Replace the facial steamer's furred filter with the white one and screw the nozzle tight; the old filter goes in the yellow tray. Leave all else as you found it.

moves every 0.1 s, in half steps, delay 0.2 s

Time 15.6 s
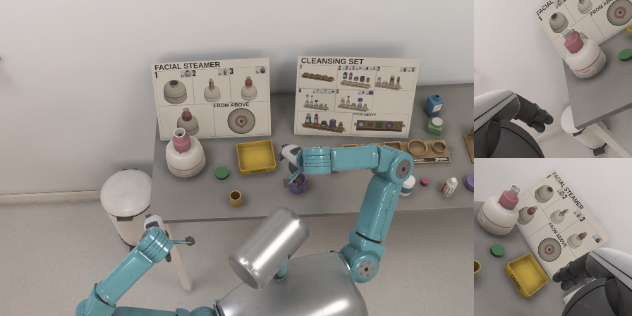C557 R527828452500600500462500593096t515488623i521606624m504606625e597816448 L432840406500600500537500407096t515512623i521394624m504394625e393833348

hold
R500496500 L501496499
R500486497e493496507 L500486497e498494510
R502474496e488488508 L502474496e498486513
R502464496501500501500e491478503 L502464496501500501500e501476510
R502456496e490472498 L501456499501500501500e504470510
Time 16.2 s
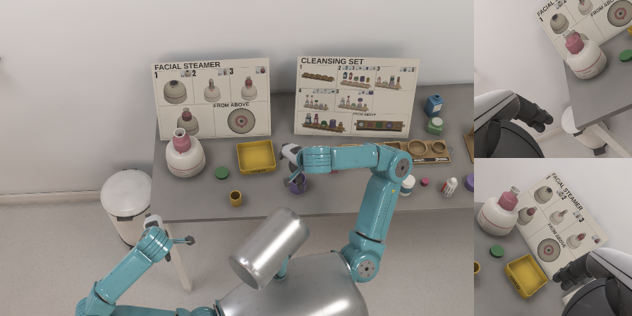C557 R527825452500600500462500593096t515488623i521606624m504606625e596814449 L432837406500600500537500407096t515512623i521394624m504394625e393831349

R500450497e487468495 L501450499e505466511
R501454499e492466494 L500454500e505466509
R501456499e497464491 L500456500e506464503
R500458500e499462490 L501458499e506464497
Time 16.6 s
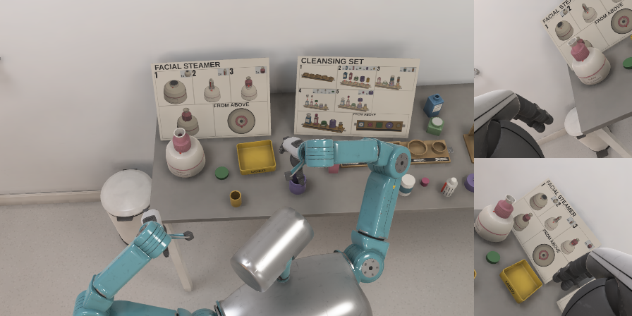C557 R528815451499600500462499593096t515488623i521606624m504606625e594808448 L433827405500600501537501407096t515512623i521394624m504394625e394824351

R500458500e499462490 L501458499e506464497
R500458500e500462489 L500458500e506464497
R500460500e500464489 L500460500e506466497
R500464500e500468492 L500464500e506468497
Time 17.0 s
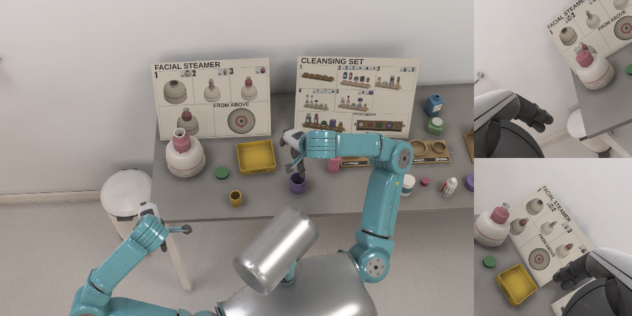C557 R528805451499600500462499593096t515488623i521606624m504606625e594799445 L433817405500600501537501407096t515512623i521394624m504394625e396816351

R499464501e499468493 L499464501e506468497
R500464500e500466492 L499464501e504468496
R500462500e500464492 L500462500e506466497
R500458503e499462490 L501458501e507462499
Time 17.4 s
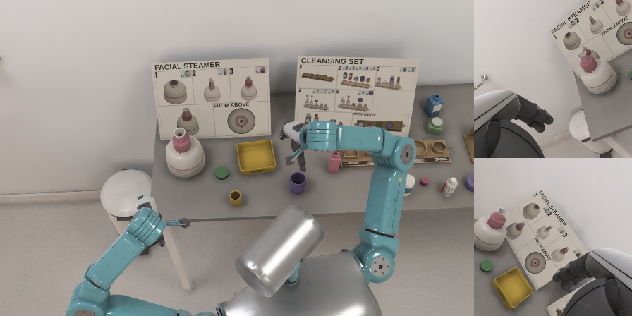C557 R528797451499600500462499593096t515488623i521606624m504606625e594792444 L432809405500600501537501407096t515512623i521394624m504394625e397809351

R499458501e497464491 L500458503e507464499
R499462501e497466491 L499460501e506466497
R499466501e499468493 L499464501e504468496
R500464503e499466493 L499464501e506466497
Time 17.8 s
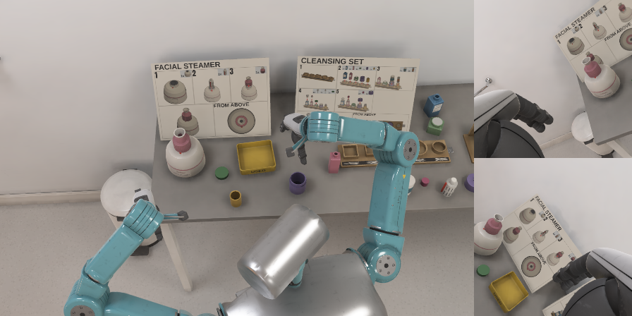C557 R528788451499600500462499593096t515488623i521606624m504606625e593785442 L433801406500600501537501407096t515512623i521394624m504394625e398801350

R500462503e499464493 L500462503e506464497
R500466503e502466493 L500468503e504464493
R498478504499500499500e502474496 L500478503499500499500e502472490
R498490504 L497490503
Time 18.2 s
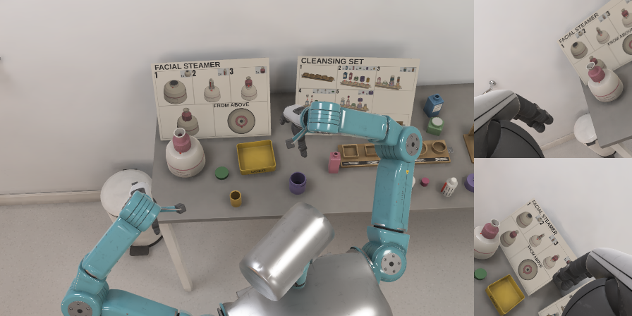C557 R528781452499600500462499593096t515488623i521606624m504606625e593777440 L432793406500600501537501407096t515512623i521394624m504394625e399793349

R497498503
hold
hold
hold
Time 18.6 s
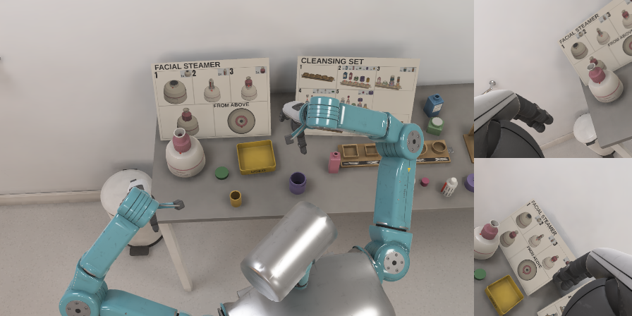C557 R527780453500600500462501593096t515488623i521606624m504606625e593776440 L432792407500600500537500407096t515512623i521394624m504394625e399792349

hold
R500500500 E491502
E467507
E434514
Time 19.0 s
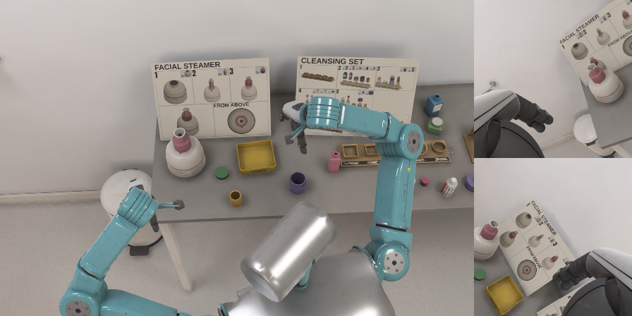C557 R527780452500600500462500593096t515488623i521606624m504606625e593776440 L432792406500600500537500407096t515512623i521394624m504394625e400792349

E402520
E379525
E371527
E378526
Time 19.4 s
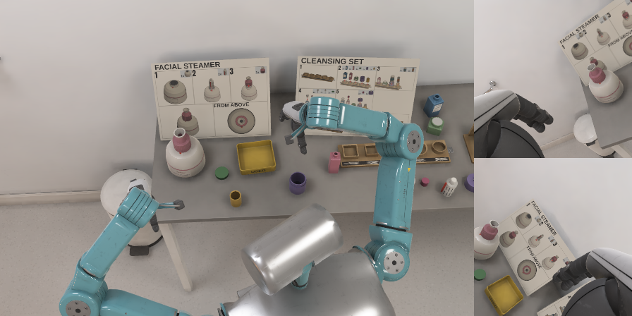C557 R527780452500600500462500593096t515488623i521606624m504606625e593776440 L432792406500600500537500407096t515512623i521394624m504394625e400792349

E401521
E435513
hold
hold
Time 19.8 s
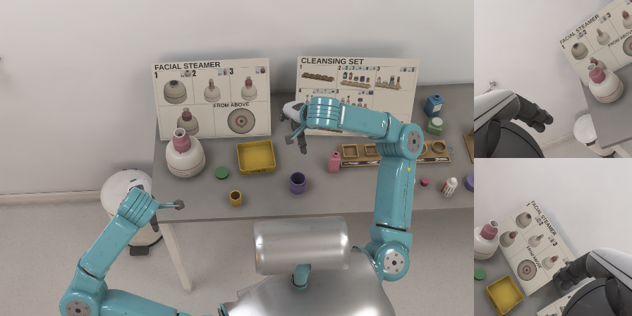C557 R527780452500600500462500593096t515488623i521606624m504606625e593776440 L432792406500600500537500407096t515512623i521394624m504394625e400792349

hold
hold
hold
hold
hold
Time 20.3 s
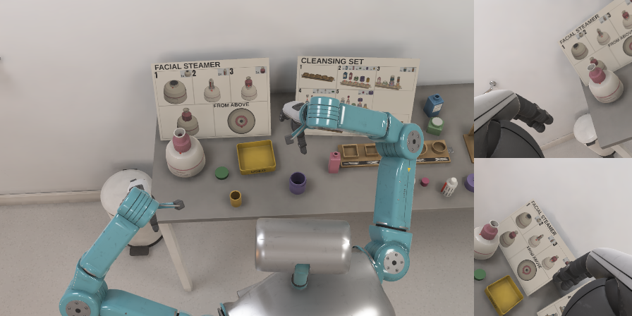C557 R527780452500600500462500593096t515488623i521606624m504606625e593776440 L432792406500600500537500407096t515512623i521394624m504394625e400792349

B504502501
B512507505
B522514509
L494504504 B533520513
B541526516
B547530518
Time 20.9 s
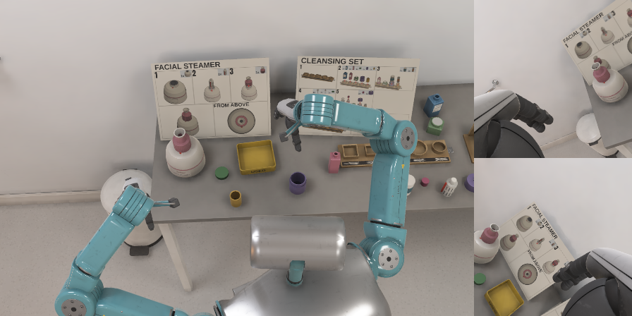C557 R519780457500600500461500592096t515488623i521606624m504606625e582776448 L425791409500600500539500408096t515512623i521394624m504394625e391792352

B551532519
B553533520
B553532521
B550531520
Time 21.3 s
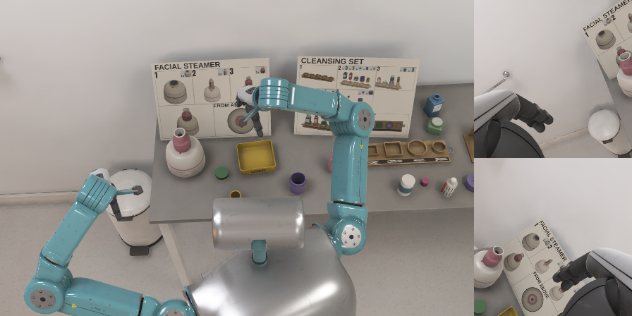C557 R491780470500600500455500590096t515488623i521606624m504606625e554776465 L400792417500600500544500410096t515512623i521394624m504394625e368792358

B545528518
B538524515
B529518511
B520512507
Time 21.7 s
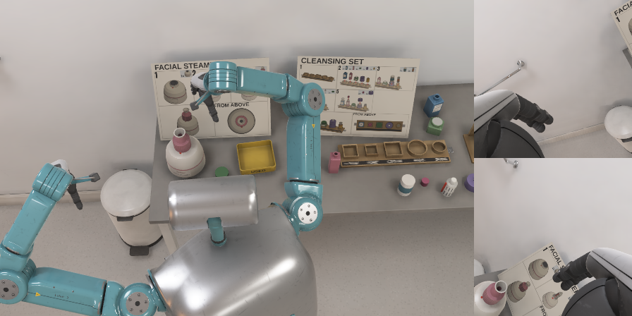C557 R462780483500600500450500587096t515488623i521606624m504606625e527776480 L374792424500600500550500413096t515512623i521394624m504394625e348792363

B509506504
hold
hold
hold
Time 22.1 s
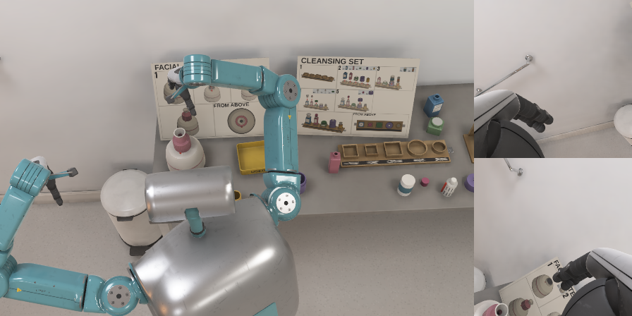C557 R452780486501600500449501586096t515488623i521606624m504606625e519776484 L365792426500600500551500414096t515512623i521394624m504394625e342792364

hold
hold
hold
hold
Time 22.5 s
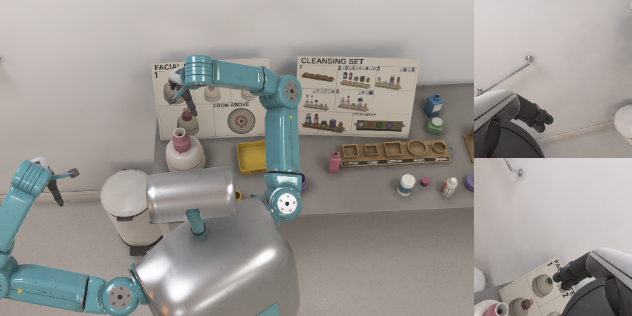C557 R453780486500600500449500586096t515488623i521606624m504606625e520776484 L366792426500600500551500414096t515512623i521394624m504394625e343792364

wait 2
Lt500502500i500497499m500499500
Lt500508496i500490495m500494497
Lt500516491i500484490m500490493
Lt503519487i500481487m500482487
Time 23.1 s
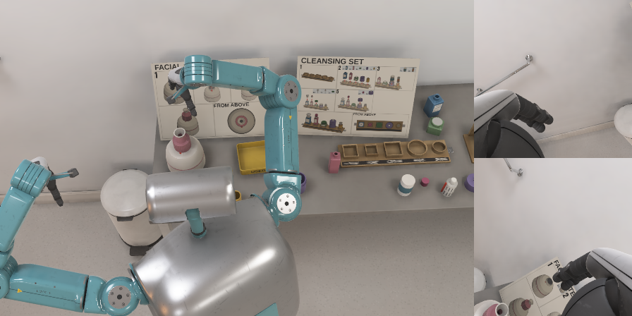C557 R453780486500600500449500586096t515488623i521606624m504606625e520776484 L366792426500600500551500414096t515514622i521393624m504393625e342792364

Lt500516488i500485487m500482487
Lt500510492i500491491
Lt498504496m500494495
Lt497501498i500498498
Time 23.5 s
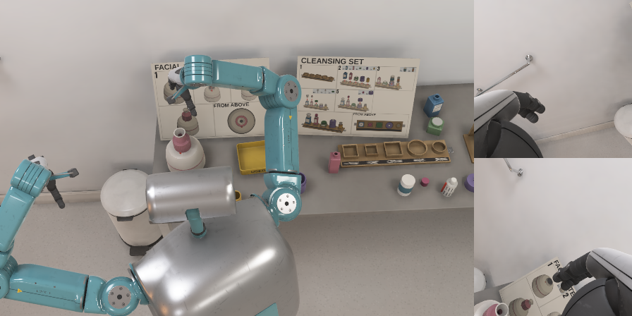C557 R453780486500600500449500586096t515488623i521606624m504606625e520776484 L366792426500600500551500414096t516534609i521373610m504374612e342792364

Rt500501500i500499500m500499500 Lt499500499
R500502502500504500500t500506501i500494501m500493500 L504506504500500498500
R498506504500508500500t500509501i500492501m500488500e502494496 L507514513502500494500e498504494
R493512509500516500500t500508501i500493501m500489500e505488492 L514530525507500489500
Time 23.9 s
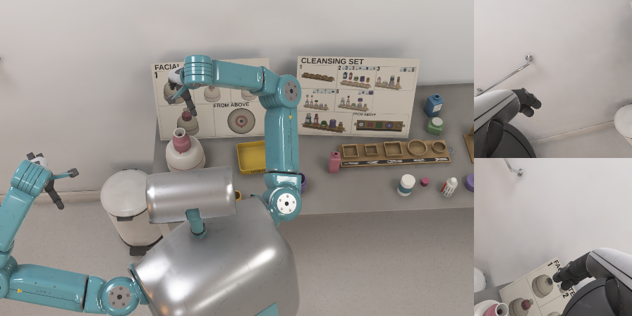C557 R453780486500600500449500586096t515489623i521604625m504606625e520776484 L366792426500600500551500414096t514536607i521370607m504370608e342792364

R491516513500526500500t500506500i500495500m500495500e503482488 L521544538509502485500
R489520517500532500500t500502500i500499500m500499500e501476484 L528560552512502479500
R488524519500536500500t500511501i500493501m500497500e499474482 L533572563514502473500
R488524521502538500500t500501500i500498500m500499500e496472480 L537578565514502471500
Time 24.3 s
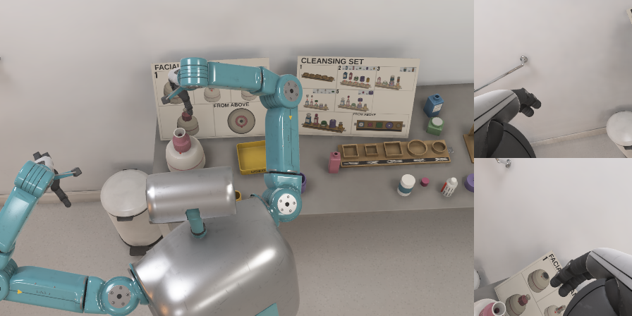C557 R451783489500600500465501594081t515499624i521595625m504594625e520772481 L371801434512599506551499414096t515536607i521370607m504370608e341797364

R488524521502538500500t500508500i500496500m500498500e492470477 L537578567516502471500
R488524519500538500500t500496499i500502499m500501500e488470475 L537578567516502471500
R488524519500536500500e482470472 L537580567516502471500
R488524521502536500500i500502500e476476478 L539580567516502471500
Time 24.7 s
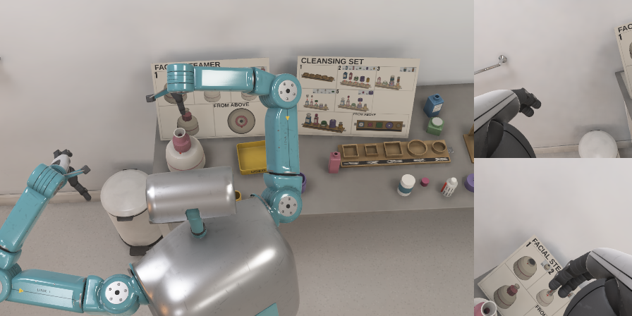C557 R449788493501600500489500599072t515505625i521591626m504593625e518766477 L378815447530594515549499413096t515536607i521370607m504370608e339807366

R486524521502538502500t500498500e472480480 L539580567516502471500
R486530519500538502500e467486485 L539580569516502471500
R488534519500538500500e465494489 L537580569517500469500
R488544521500536500500e463494489 L537580569519500469500
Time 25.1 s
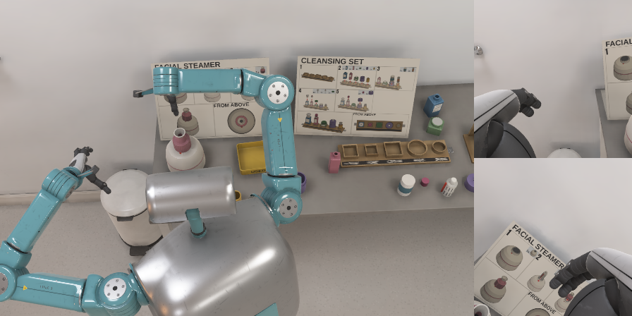C557 R446793497500600500517500599079t515500624i521594626m504593625e512761472 L387832462549584524547498412096t515536607i521370607m504370608e340820371

R488552521500536500500e460502495 L539582569519502469500
R488556519502536500500e457512505 L539582567516502471500
R488562521500538500500e456512500 L539584569516500471500
R488568521500538500500e454514500 L539582569519500469500
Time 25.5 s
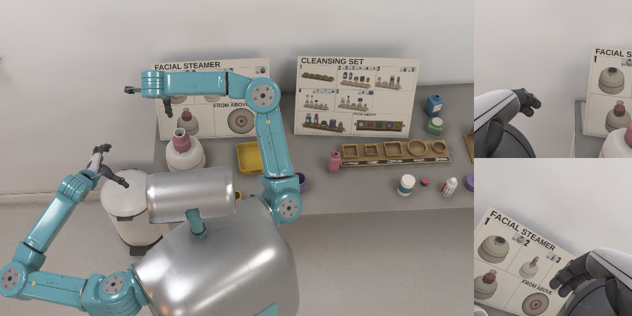C557 R443803501500600500544500590079t515500624i521594626m504593625e504762471 L396848477566568532545498411096t515536607i521370607m504370608e343834377

R488572519500538500500e453524506 L541580566517502469500
R488576521502536500500 L540570555516500473500
R488580521502536500500 L538558545514500475500
R488582519500536500500 L531540533512500481500
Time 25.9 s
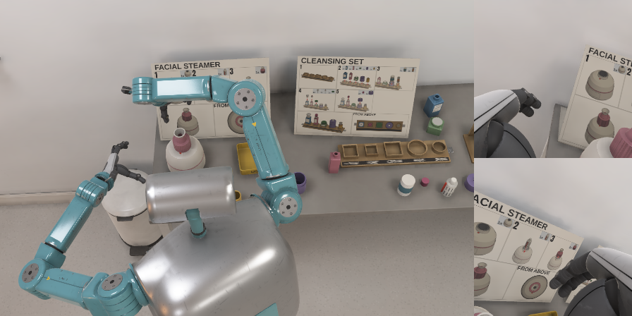C557 R440820506500600500569500572079t515500624i521594626m504593625e494767473 L406866492580545539544499410096t515536607i521370607m504370608e352849384

R489582517500538500500 L520524520507500489500
R491578515500536500500 L511512509504498494500
R491572513500532500500
R493556509500526500500 L500502500
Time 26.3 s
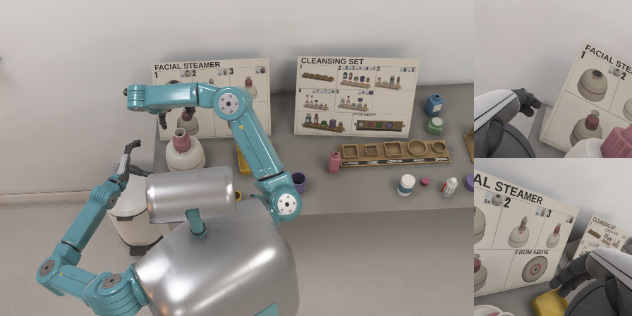C557 R438836510500600500585500553079t515500624i521594626m504593625e484778477 L411871497585535540543500410096t515536607i521370607m504370608e357855388

R498538504500518500500
R500520502
R500506500502502500500
hold
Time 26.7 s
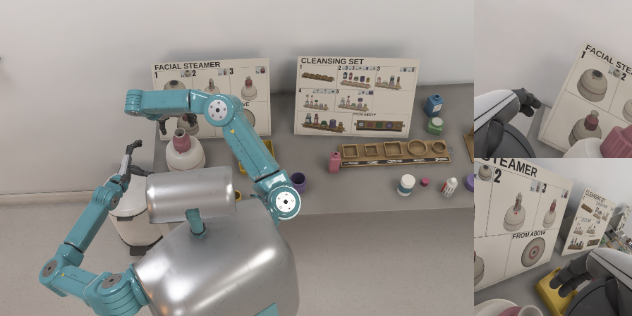C557 R437846511500600500593500538079t515500624i521594626m504593625e480785478 L412872497584534541544500410096t515536607i521370607m504370608e357855387

hold
L511504507
L527510514
L548518522
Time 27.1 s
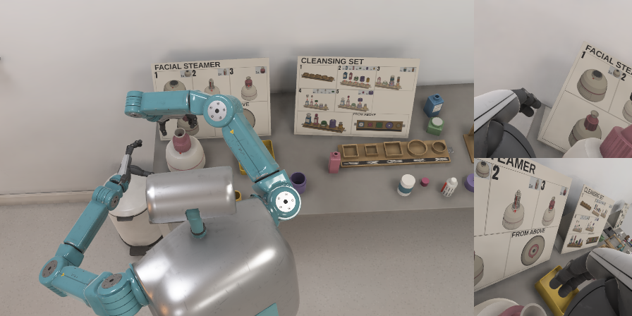C557 R437847511500600501593499538079t515500624i521594626m504593625e480785478 L412872498584534541544500410096t515536607i521370607m504370608e358856388

L564524529
L570526534
L568526534500500500500
L560524529
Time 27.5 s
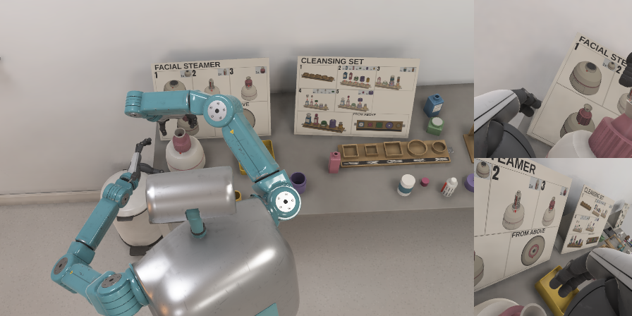C557 R437847511500600500593499538079t515500624i521594626m504593625e480785478 L425877504585534541544500410096t515536607i521370607m504370608e368863394

L550520522
L535514517
L521508512
L510504505
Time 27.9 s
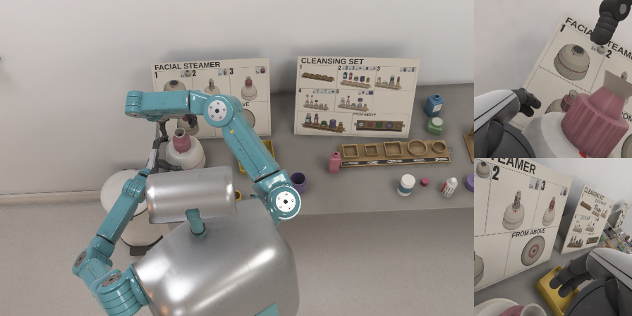C557 R437846511500600500593500538079t515500624i521594626m504593625e480785478 L436881509585534541543500410096t515536607i521370607m504370608e379867400

hold
hold
Lt501498503i500503503m500503503
Lt501492507i500508507m500508507
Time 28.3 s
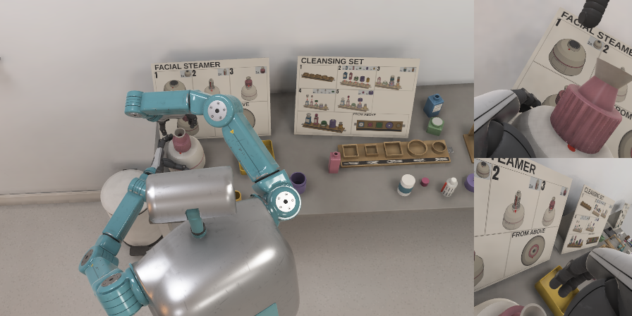C557 R437846511500600500593500538079t515500624i521594626m504593625e480785478 L437881510585534541544500410096t515536607i521370607m504370608e380868400

Lt500488510i500512510m500512510
Lt500489508i500513510m500512509
Lt500496504i500513509m500504503
Lt500495502i499507502m500504500
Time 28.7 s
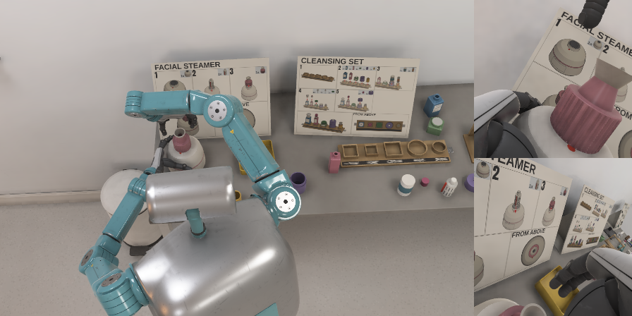C557 R437846511500600500593500538079t515500624i521594626m504593625e480785478 L436881510584534541544500410096t515527615i521379616m504378617e380868400

Lt501485505i499513503m500507500
Lt500491503i499509502m500505500
R500500500 Lt499489504i499512505m500510504
Lt499490504i499513506m500511504
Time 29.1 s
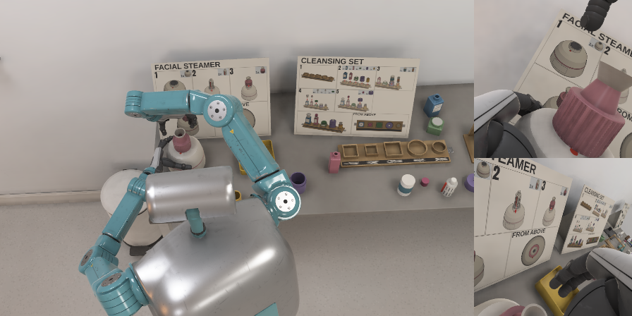C557 R437847511500600500593500538079t515500624i521594626m504593625e480785478 L436881510584534542544500410096t516521617i521383617m504381617e380867400

Lt499489504i499515506m500511504
Lt499487504m500511503
Lt499486504i499514505
R500502500t500503500i500498500m500497500 Lt499484505i499515505
R502512500t500504500i500499500m500499500 L502504498t499483505m500511503
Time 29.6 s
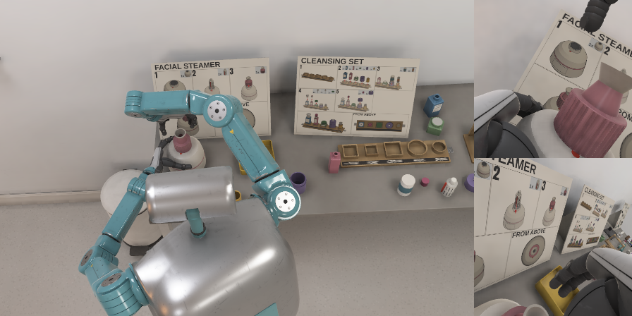C557 R437847512500600500593500538079t515500624i521594626m504593625e480785478 L436881510584534542544501410096t516520618i521386619m504384619e380868400

R502526500t500514501i500493501m500496500 L500504500t499482506i499515505
R504548498t500502500i500501500m500499500 Lt499480506i499515505
R506564498t500498500i500499500m500499500
R504564500i500501499 Lt499477506i499515504m500510502
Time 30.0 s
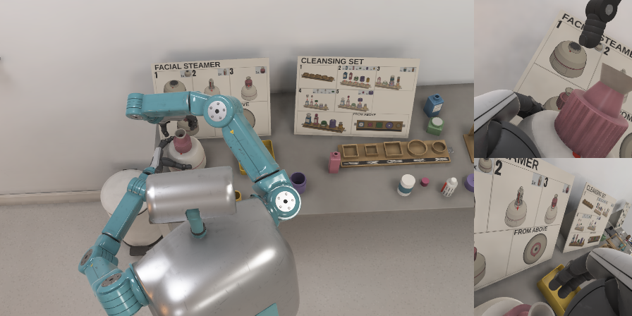C557 R438854511500600500593499538068t515508625i521591626m504590625e480788479 L436881510584534542544501410096t516521618i521387619m504385619e380867401

R502556500 Lt499473507i499519506m500514504
R502540500 Lt499472507
R502524500 Lt499471507i499520506
Lt499469507m500514503
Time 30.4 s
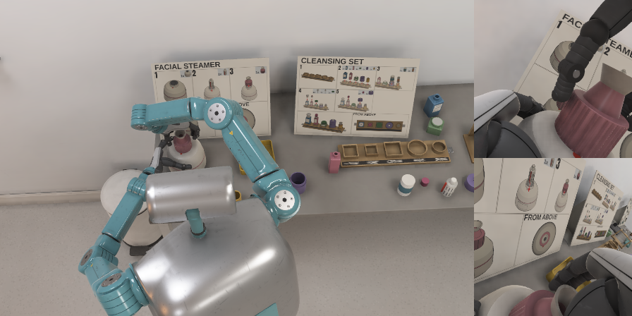C557 R438864511501600500593499538072t515504625i521590625m504590625e480794481 L436881510584534542544501410096t516521618i521388620m504385620e380867401

hold
R500500500 Lt499467507i499521506m500515503
Rt500505500i500494500m500494500 Lt499466507i499522506
Rt500511500i500488500m500489500 Lt499465507m500516503
Rt500511500i500487500m500488500
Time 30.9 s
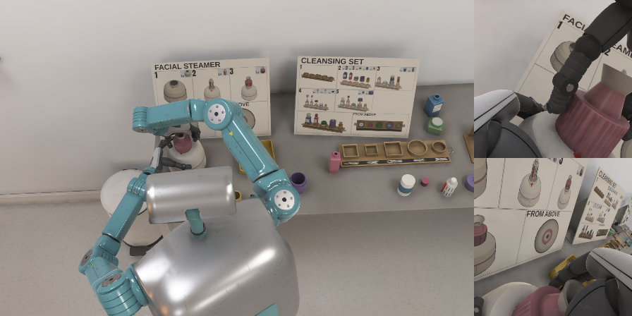C557 R438865511500600501593500538070t515505625i521589625m504589625e480795482 L436881510584534542544501410096t516521618i522388620m504386621e380867400

Rt500510500i500495500m500495500
Rt500499500i500499500m500500499
Rt501514498i500491499m500496499
Rt502529495i499481497m500490498
Rt503539490i499474495m500486497
R500500500500492500500
R500500500498476500500t503540489i499472494m501485497
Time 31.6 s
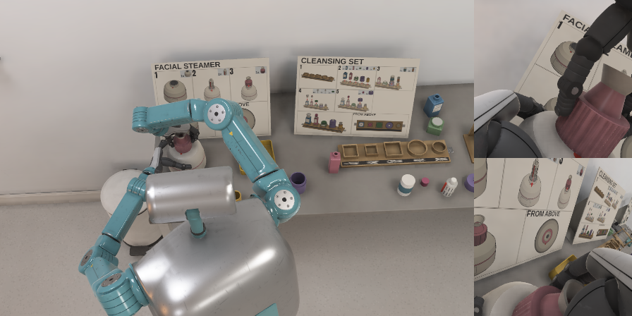C557 R438865511500600501593500538052t516513625i521580625m504580625e480795482 L436881510584534542544501410096t516521618i522388620m504386621e380867400

R500500500498450500500t502539489e531486513
R500500502500418500500t499539489i500472494e560486525
R500500504500398502500t496536490i500475494m501488497
R500500504500390502500t495533491i500477495m501489497 Lt499466507i499521505m500515503
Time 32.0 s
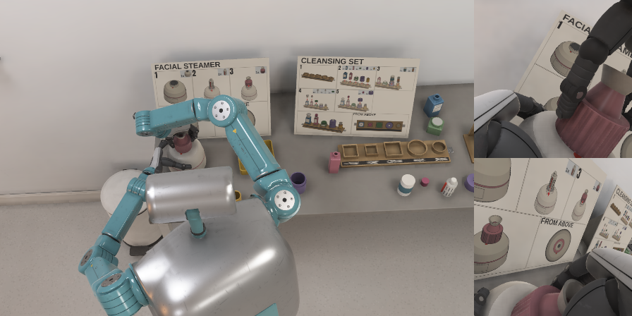C557 R438865511501600500574500567051t520513625i520579625m503579625e486792484 L436881510584534542544501410096t516521618i522387620m504385621e380867400

R500500502500390500500t497530493i500480496m501490498 Lt499467507i499520505
R502500500500390500500t500528495i500483497m501491498e595490518
R502500500500390500500t501527495i499484497m500492498 Lt499468507i499519505
R504500502500390500500t501526496i499485498e598506510
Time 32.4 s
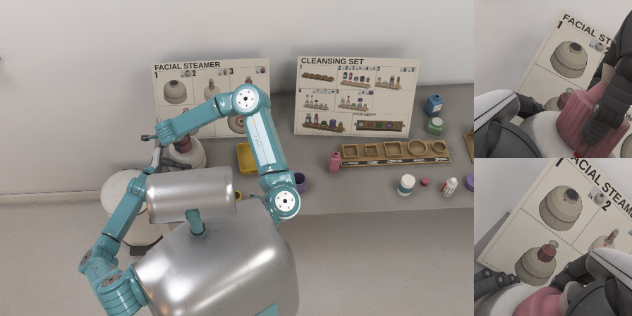C557 R438865511500600500502500600052t514512624i522578625m504579625e505789489 L436881510584534542544501410096t516521618i522388620m504385621e380867400

R504500502498396500500t501525496 Li498518505
R504500502498404500500t501528495i499484497e570512502
R504502502498412500500t501530494i499482497m501490498
R504500504500420500500t501533493i499480496m501489498
